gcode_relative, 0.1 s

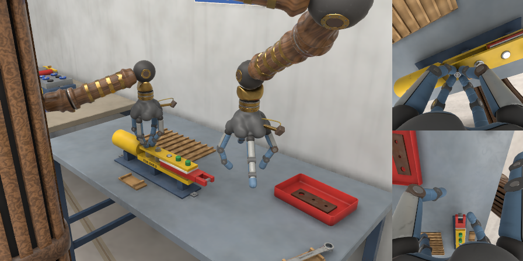R 488 -316 201, 0 0 -100, -71 70 0, 79, tips 0 -50 179, 144 0 160, 0 49 179, -144 0 160. L 472 152 134, 0 0 -100, 37 -93 0, 16, tips 0 17 179, 17 -1 180, 0 -19 179, -17 1 180. Base. Camera -339 -927 735, 65 65 -38, 71 -71 0

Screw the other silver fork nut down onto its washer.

T1 G91 G1 X0.0 Y0.0 Z0.0 A0.0 B0.0 C0.0 S79.7
T2 G91 G1 X0.7 Y-0.2 Z0.1 A-0.1 B0.0 C-12.0 S0.0
T2 M100 (thumb) 0.0 -3.7 -2.9
T2 M100 (index) -6.1 -0.1 -3.8
T2 M100 (middle) 0.2 6.1 -3.6
T2 M100 (ring) 6.2 0.2 -3.8
